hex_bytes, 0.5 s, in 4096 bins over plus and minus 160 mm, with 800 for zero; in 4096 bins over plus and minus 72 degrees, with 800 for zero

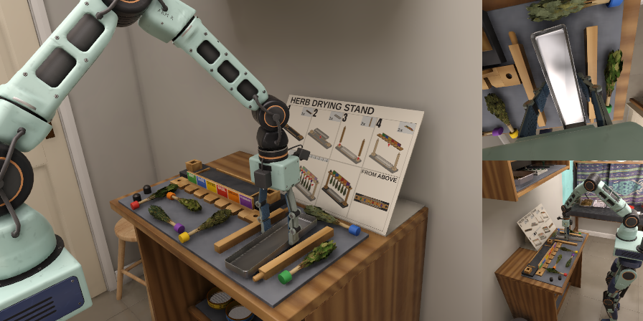R 41 487 790, 0 100 0, 73 0 -68, 67. Base. Camera 529, -4 36 93, 100 10 0

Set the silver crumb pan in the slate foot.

8B46635358037FB6D18C3800800800
